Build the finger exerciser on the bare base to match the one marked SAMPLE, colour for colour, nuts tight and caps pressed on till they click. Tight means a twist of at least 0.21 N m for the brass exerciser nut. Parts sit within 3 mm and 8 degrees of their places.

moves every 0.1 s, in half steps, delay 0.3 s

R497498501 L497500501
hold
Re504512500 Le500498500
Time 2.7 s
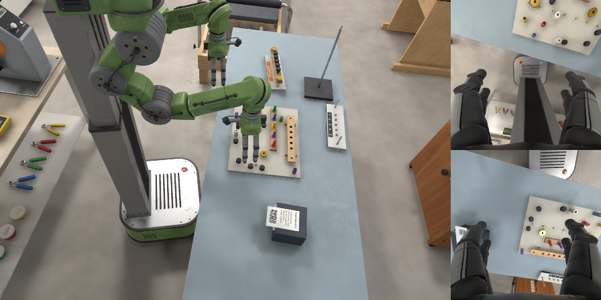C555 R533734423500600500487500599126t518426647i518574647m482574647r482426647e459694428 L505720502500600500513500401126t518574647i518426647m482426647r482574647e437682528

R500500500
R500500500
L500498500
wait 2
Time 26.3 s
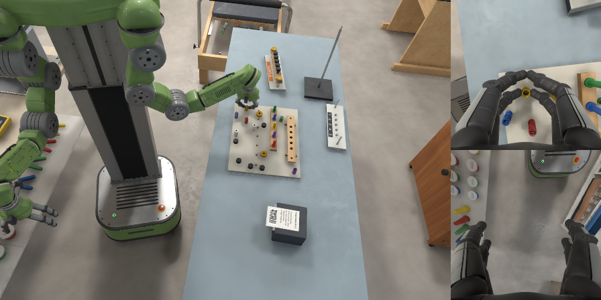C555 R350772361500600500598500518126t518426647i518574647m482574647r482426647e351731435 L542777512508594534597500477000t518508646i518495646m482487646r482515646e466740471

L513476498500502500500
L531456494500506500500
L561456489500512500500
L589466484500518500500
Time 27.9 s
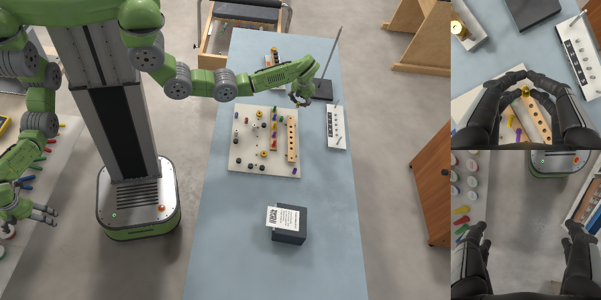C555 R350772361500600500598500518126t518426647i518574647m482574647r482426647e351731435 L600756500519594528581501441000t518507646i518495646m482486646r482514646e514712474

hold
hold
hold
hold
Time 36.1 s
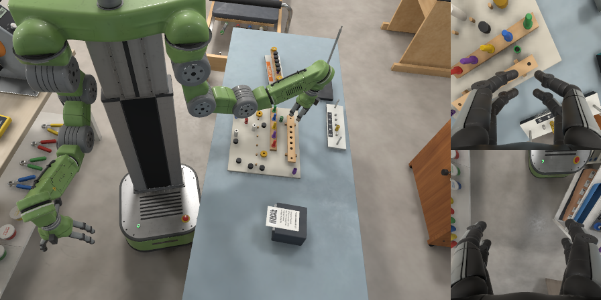C555 R385772346500600500598500518126t518426647i518574647m482574647r482426647e386731420 L593765487491599508556498583026t518521647i518479647m482479647r482521646e529724463

L406504488497434494500
L407504486498436495500
L408506487500436496500
L419506489500444496500
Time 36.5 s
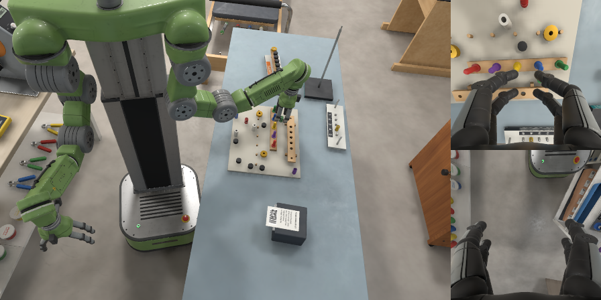C555 R385772346500600500598500518126t518426647i518574647m482574647r482426647e386731420 L574766484495600501511499599026t518521647i518479647m482479647r482521646e511728460

L436506491499456497500
L460504493500470500500
L482504499
hold
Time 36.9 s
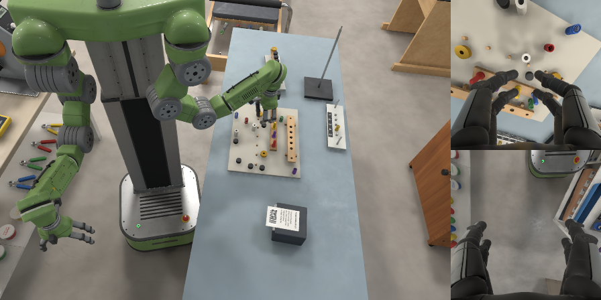C555 R385773346500600500598500518126t518426647i518574647m482574647r482426647e386731420 L554767481501600500465500594026t518521647i518479647m482479647r482521646e488733453

hold
L500500500
hold
hold
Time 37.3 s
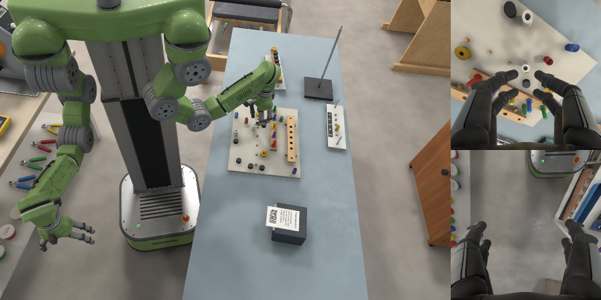C555 R385772346500600500598500518126t518426647i518574647m482574647r482426647e386731420 L552767481500600501460500591026t518521647i518479647m482479647r482521646e487733453

L500502500
hold
hold
hold
L499522502
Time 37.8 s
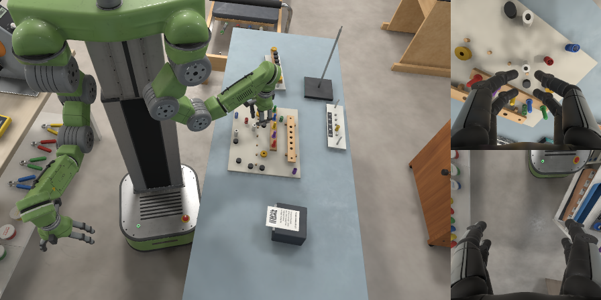C555 R385773346500600500598500518126t518426647i518574647m482574647r482426647e386731420 L552768481500600500460500591026t518521647i518479647m482479647r482521646e487733453

L497544501e490524497
L497546501e487518495
L499536502e490510497
L499520502
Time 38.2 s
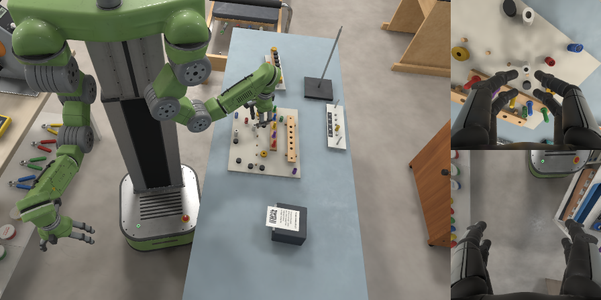C555 R385772346500600500598500518126t518426647i518574647m482574647r482426647e386731420 L552772481500600500460499592026t518521647i518479647m482479647r482521646e486736452

hold
hold
Lt500497500i500503500m500503500r500498500
Lt500495500i500505500m500505500r500495500
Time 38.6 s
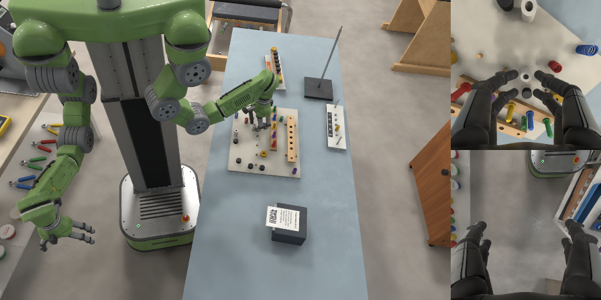C555 R385772346500600500598500518126t518426647i518574647m482574647r482426647e386732420 L552777481500600500460499591026t518521647i518479647m482479647r482521646e485737452

Lt500495500i500505500
Lt500495500i500505500m500505500r500495500
Lt500495500i500505500m500505500r500495500
Lt500495500i500506500m500505500r500495500
Lt500500499i500501499m500505500r500495500
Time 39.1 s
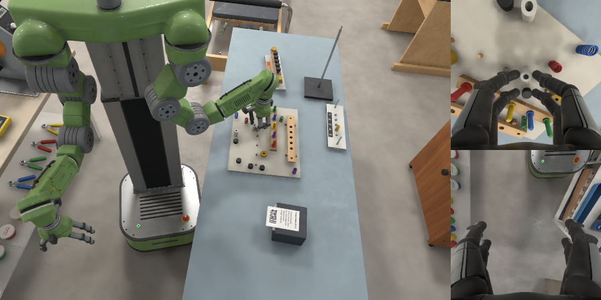C555 R385772346500600500598500518126t518426647i518574647m482574647r482426647e386732420 L552777481500600500460499591017t518516647i518484647m482483647r482517647e485737452

Lm500505500r500495500
Lt500500499i500500499m500505500r500495500
Lm500505500r500495500
Lm500505500r500495500
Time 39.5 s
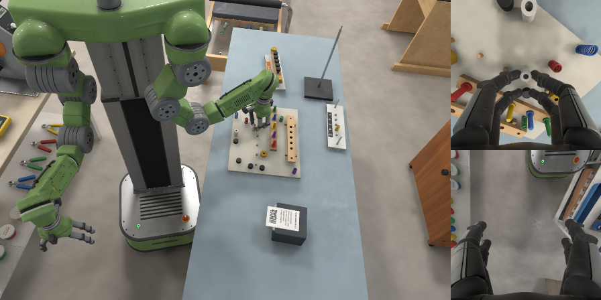C555 R385772346500600500598500518126t518426647i518574647m482574647r482426647e386732420 L552777481500600500460500591015t518515647i518485647m482489647r482512647e485737452

Lt500497499i500505498m500504498r500496498
Lt500492497i500513495m500511494r500490494
Lt500487494i500520491m500517490r500483490
Lt500486494i500519491m500518490r500482490
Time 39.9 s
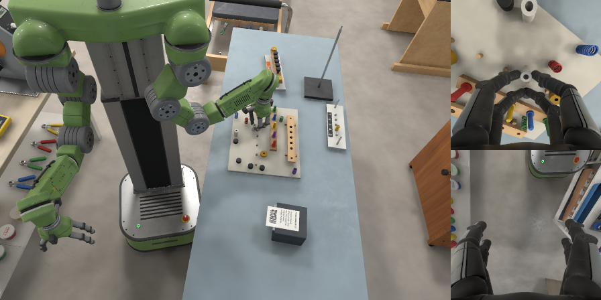C555 R385772346500600500598500518126t518426647i518574647m482574647r482426647e386732420 L552777481500600500460499591015t518515647i518484647m482493647r482507647e485737452

Li500519492
hold
hold
L502468501
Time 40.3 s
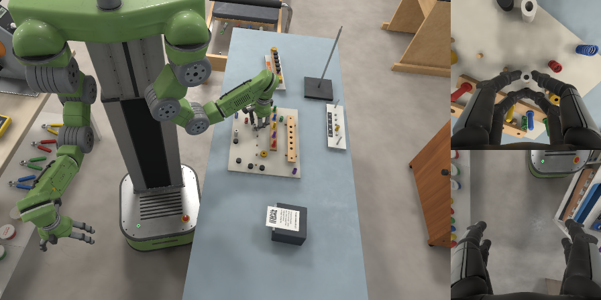C555 R385772346500600500598500518126t518426647i518574647m482574647r482426647e386732420 L552777481500600500460500591011t518514646i518487646m482495645r482506645e485737452

L507438499
L522436494500512500500
L538452489500526500500
L552470486500544500500
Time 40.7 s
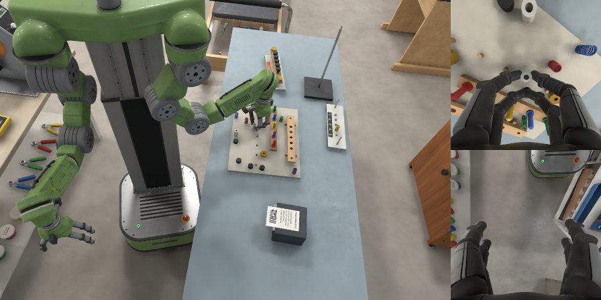C555 R385772346500600500598500518126t518426647i518574647m482574647r482426647e386732420 L553775481500600501460500592011t518514646i518487646m482495645r482506645e485736452

L562486484498558499500
Re500502500 L570494482498564499500e547462510
L575494481500564500500
L576494479501564498500
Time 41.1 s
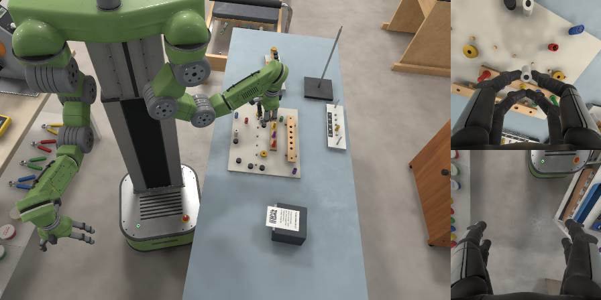C555 R385773346500600500598500518126t518426647i518574647m482574647r482426647e386732420 L562764478500600501483499599011t518514646i518487646m482495645r482506645e495727455

L576496479499566497500
L579494478499566497500
L581494479499566497500
L578494480499564497500
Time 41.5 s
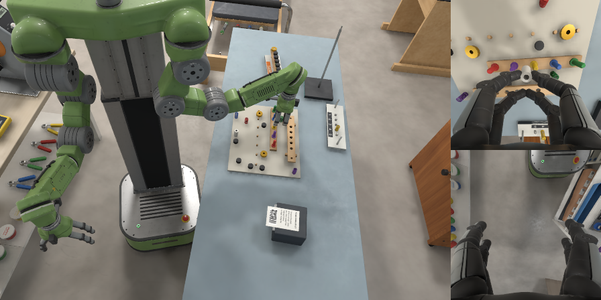C555 R385773346500600500598500518126t518426647i518574647m482574647r482426647e386732420 L576763474499600500525500597011t518514646i518487646m482495645r482506645e504721456

L578494480499564497500
L578492480499566497500
L579492478499566497500
L577494477499566497500
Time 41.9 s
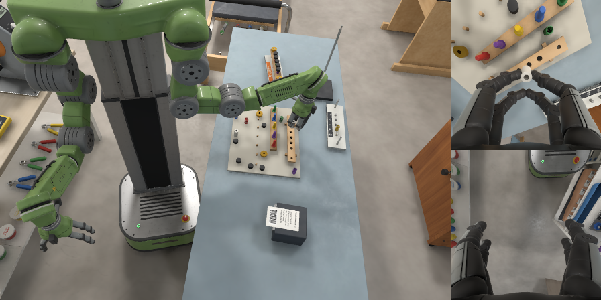C555 R385772346500600500598500518126t518426647i518574647m482574647r482426647e386732420 L593762469499600500568501574011t518514646i518487646m482495645r482506645e520716457

L576494479498564496500
L578494480498564495500
L578492480500564496500
L576492479499564497500e570460494
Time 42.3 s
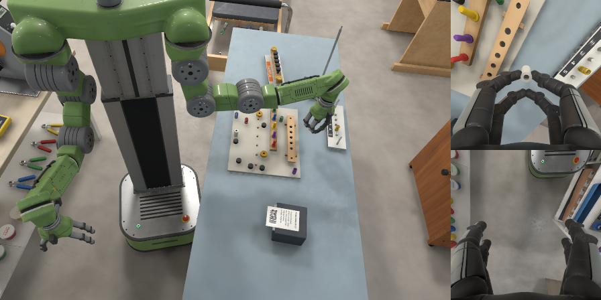C555 R385772346500600500598500518126t518426647i518574647m482574647r482426647e386732420 L610761464498600500594502533011t518514646i518487646m482495645r482506645e535709456

Re500494500 L573494481498562496500e568466493
Re501490503 L559496485498550495500e554476494
L543494492500534496500
L520496497499518497500
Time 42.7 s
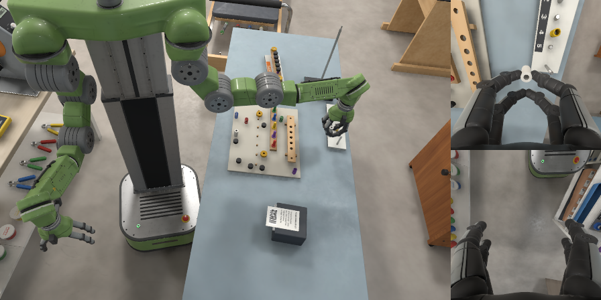C555 R385772346500600500598500518126t518426647i518574647m482574647r482426647e386732420 L627760459498600500599502486011t518514646i518487646m482495645r482506645e551699455

hold
hold
hold
L499500502501500498500
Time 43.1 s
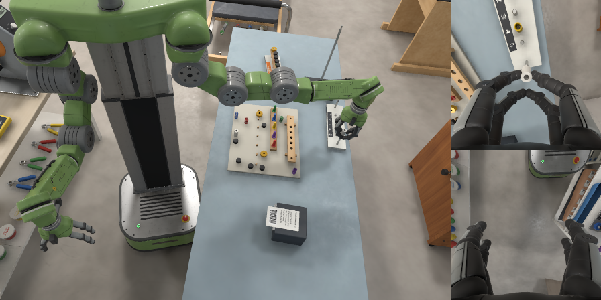C555 R385772346500600500598500518126t518426647i518574647m482574647r482426647e386731420 L637759456499600500591501459011t518514646i518487646m482495645r482506645e560693454

hold
hold
L500500504
L499506506
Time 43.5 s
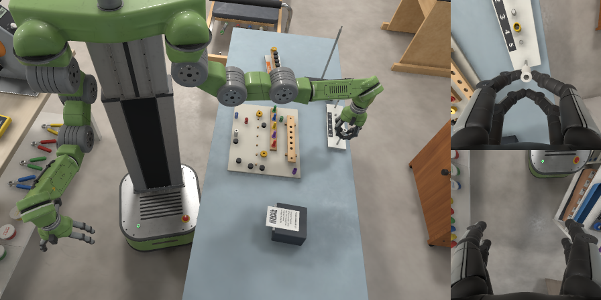C555 R385772346500600500598500518126t518426647i518574647m482574647r482426647e386731420 L637760456500600500591500459011t518514646i518487646m482495645r482506645e560694454

L497514505
L496524502
L497534501
L497540501
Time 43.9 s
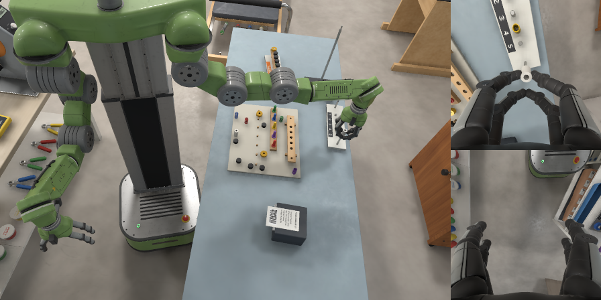C555 R385772346500600500598500518126t518426647i518574647m482574647r482426647e386731420 L637761457500600500591500459011t518514646i518487646m482495645r482506645e560694454

L497544501
L499542502
L499534502
L499522502
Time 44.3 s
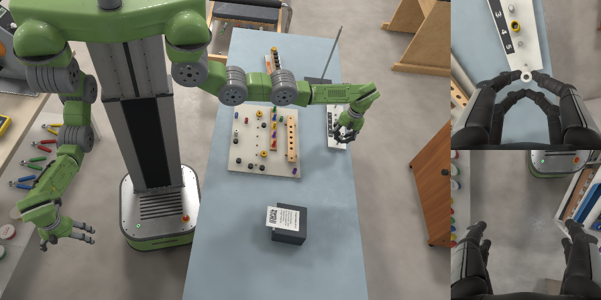C555 R385773346500600500598500518126t518426647i518574647m482574647r482426647e386731420 L637769457500600500591500459011t518514646i518487646m482495645r482506645e561698454

hold
hold
hold
Lt500490496i500515494m500513494r500487494
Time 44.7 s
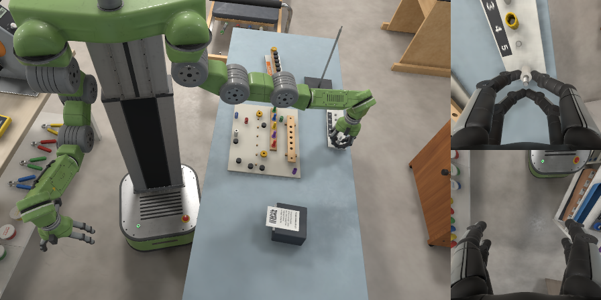C555 R385772346500600500598500518126t518426647i518574647m482574647r482426647e386731420 L637776457500600500591500459011t518514646i518486646m482495645r482506645e561699454

Lt500497499i500505498m500505498r500495498
Lt500501500i500499500m500499500r500501500
Lt500501500i500499500m500499500r500501500
Lt500502500i500499500m500498500r500502500
Lt500502500i500498500m500498500r500502500
L496498502t500506500i500495500m500493500r500507500
Lt500506500i500494499m500488500r500511500
Li500496500m500489501r500511501
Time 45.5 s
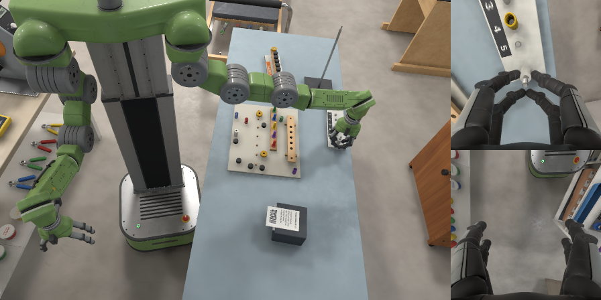C555 R385772346500600500598500518126t518426647i518574647m482574647r482426647e386731420 L637776457500600500591500459016t518515646i518484647m482493646r482508646e561699454

Lt500501500i500499500m500492501
L497492501
L497466501m500498500
L495438502
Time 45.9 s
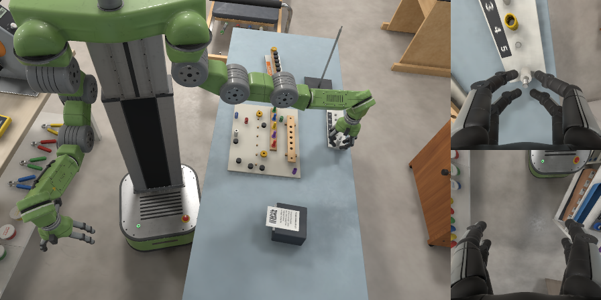C555 R385772346500600500598500518126t518426647i518574647m482574647r482426647e386731420 L637776457500600500591500459027t518521646i518479646m482483646r482517646e561699454

L490416506m500499500
L481410512502502501500t500499500i500501500m500501500
L459434527506514497500t500497500i500505499m500505499r500495499
L431468544512528495500t500499500i500501500m500501500r500499500
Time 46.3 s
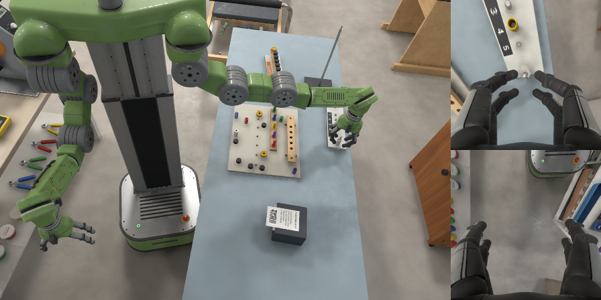C555 R385772346500600500598500518126t518426647i518574647m482574647r482426647e386731420 L637767457500600500591500459026t518521646i518479646m482480647r482520647e559697454

L413498556515534494500
L408514561516536493500r500502500
L405522563514536492500
L405524563514536492500m500499500r500501500
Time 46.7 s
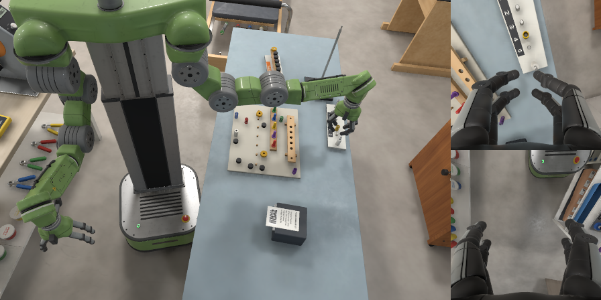C555 R385772346500600500598500518126t518426647i518574647m482574647r482426647e386731420 L629756462504600504586499450021t518519646i518482646m482482646r482518646e550700455

L406524564512536491500
L406524564512536491500
L407524562510536490500
L411522560510534490500
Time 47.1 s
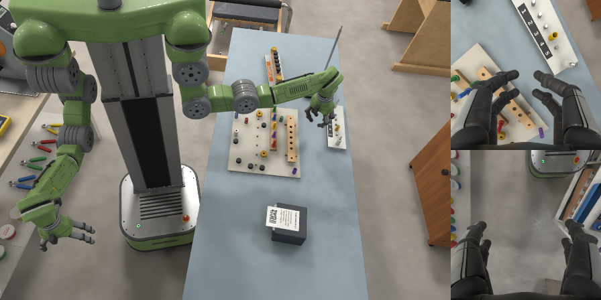C555 R385772346500600500598500518126t518426647i518574647m482574647r482426647e386731420 L610759476514598512570498429023t518520646i518481646m482481646r482520646e526713457

L429518549508528491500
L448514535507520492500
L473508519
hold
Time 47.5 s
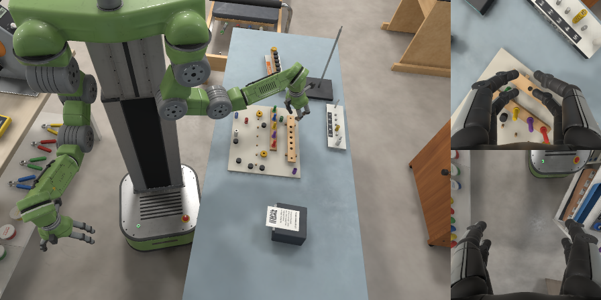C555 R385772346500600500598500518126t518426647i518574647m482574647r482426647e386731420 L589764490528595514547499411023t518520646i518481646m482480646r482520646e499722457

hold
hold
L497500501
hold
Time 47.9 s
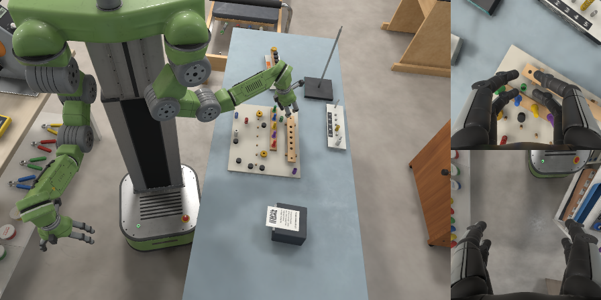C555 R385772346500600500598500518126t518426647i518574647m482574647r482426647e386731420 L585766493532594514541500409023t518520646i518481646m482480646r482520646e495723456

L496508502
L493522508
L493534508
L495540504
